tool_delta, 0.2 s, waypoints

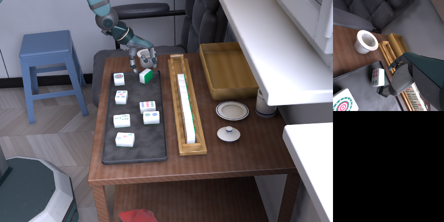R -100 716 1258, 8 98 -15, 90 -1 44, 40, tips 15 9 124, 15 85 125, 7 44 74. Camera 779, -2 59 81, 100 3 0

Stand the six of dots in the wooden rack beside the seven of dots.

R497498500501528541499t499500500i501500501m500500500
